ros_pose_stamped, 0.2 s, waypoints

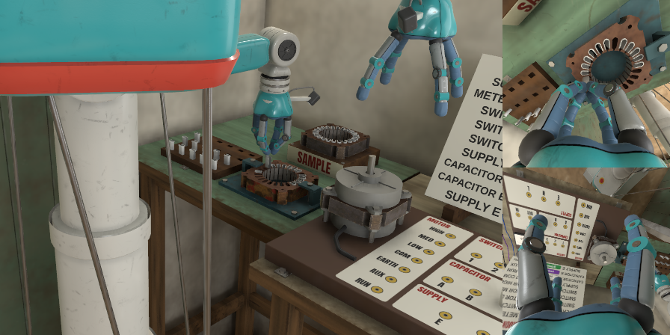R 419 -6 322, 0 0 -100, 0 100 0, 126, tips 0 -73 123, 72 0 123, 0 72 123, -72 0 123. L 366 398 82, 0 0 -100, 68 -73 0, 5, tips 0 9 123, 7 0 124, 0 -9 124, -10 0 123. Base. Camera -24 -689 534, 28 87 -40, 96 -28 6
right_pose: {position: {x: 0.4193, y: -0.0061, z: 0.3221}, orientation: {x: -0.001, y: -1.000, z: 0.000, w: 0.001}}
right_gripper: {position: 0.1261}
right_thumb: {thumb_x: 0.0000, thumb_y: -0.0726, thumb_z: 0.1232}
right_index: {index_x: 0.0724, index_y: 0.0000, index_z: 0.1233}
right_middle: {middle_x: 0.0000, middle_y: 0.0724, middle_z: 0.1233}
right_ring: {ring_x: -0.0724, ring_y: 0.0000, ring_z: 0.1233}
left_pose: {position: {x: 0.3657, y: 0.3975, z: 0.0818}, orientation: {x: -0.930, y: -0.367, z: -0.003, w: 0.001}}
left_gripper: {position: 0.0050}
left_thumb: {thumb_x: 0.0000, thumb_y: 0.0090, thumb_z: 0.1235}
left_index: {index_x: 0.0065, index_y: 0.0000, index_z: 0.1240}
left_middle: {middle_x: 0.0000, middle_y: -0.0094, middle_z: 0.1236}
left_ring: {ring_x: -0.0103, ring_y: 0.0000, ring_z: 0.1230}
base: {forward: 0.0000, left: 0.0000, turn_left: 0.000}

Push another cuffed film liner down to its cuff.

right_pose: {position: {x: 0.4189, y: -0.0061, z: 0.3220}, orientation: {x: -0.001, y: -1.000, z: 0.000, w: 0.001}}
left_pose: {position: {x: 0.3655, y: 0.3970, z: 0.0795}, orientation: {x: -0.872, y: -0.489, z: -0.002, w: 0.002}}
left_gripper: {position: 0.0000}
left_thumb: {thumb_x: 0.0000, thumb_y: 0.0030, thumb_z: 0.1235}
left_index: {index_x: 0.0025, index_y: 0.0000, index_z: 0.1229}
left_middle: {middle_x: 0.0000, middle_y: -0.0034, middle_z: 0.1236}
left_ring: {ring_x: -0.0053, ring_y: 0.0000, ring_z: 0.1230}
base: {forward: 0.0001, left: 0.0000, turn_left: 0.000}
